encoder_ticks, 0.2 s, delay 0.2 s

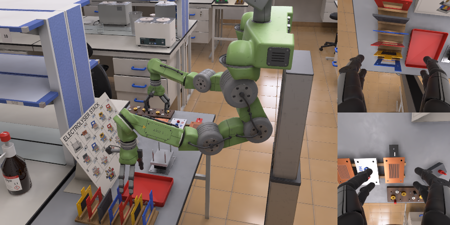R joints 18 14 55 31 43 -123 23, 575 -361 139, 0 0 -100, 100 3 0, 93, tips 18 -55 147, 18 55 147, -18 55 147, -18 -55 146. L joints 18 -25 87 52 61 -149 138, 453 319 202, 0 0 -100, 9 -100 0, 126, tips 18 74 147, 18 -74 147, -18 -74 147, -18 74 147. Torso joints 831. Base. Camera -21 1324 1076, 26 -84 -48, -96 -28 -4
2256,2211,2668,2398,2535,644,2310,93,18,-55,147,18,55,147,-18,55,147,-18,-55,146,2255,1765,3032,2636,2739,356,3615,126,18,74,147,18,-74,147,-18,-74,147,-18,74,147,831,0,0,2048

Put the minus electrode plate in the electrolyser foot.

2255,2215,2645,2400,2520,669,2296,94,18,-55,147,18,55,146,-18,55,146,-18,-55,146,2255,1765,3032,2636,2738,356,3615,126,18,74,147,18,-74,147,-18,-74,147,-18,74,147,831,0,0,2048
